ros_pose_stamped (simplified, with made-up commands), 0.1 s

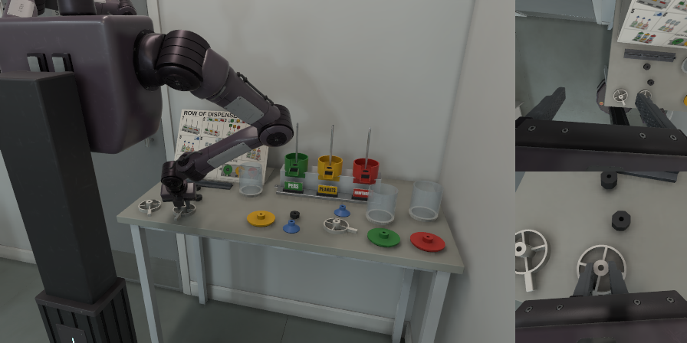R 367 -18 887, 53 18 -83, 33 -94 0, 22. L 558 249 1259, 0 0 -100, 0 -100 0, 110. Base. Camera -627 -586 1491, 88 26 -39, 28 -96 -2
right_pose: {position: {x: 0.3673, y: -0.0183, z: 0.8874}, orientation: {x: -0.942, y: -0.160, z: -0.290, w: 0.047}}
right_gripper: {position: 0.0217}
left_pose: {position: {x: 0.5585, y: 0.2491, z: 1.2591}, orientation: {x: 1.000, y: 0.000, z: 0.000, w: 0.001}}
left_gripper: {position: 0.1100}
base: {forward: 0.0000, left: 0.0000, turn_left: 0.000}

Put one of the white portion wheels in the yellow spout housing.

right_pose: {position: {x: 0.3683, y: -0.0192, z: 0.9024}, orientation: {x: -0.942, y: -0.160, z: -0.291, w: 0.048}}
right_gripper: {position: 0.0004}
left_pose: {position: {x: 0.5586, y: 0.2491, z: 1.2591}, orientation: {x: 1.000, y: 0.000, z: 0.000, w: 0.001}}
base: {forward: 0.0001, left: -0.0002, turn_left: 0.000}
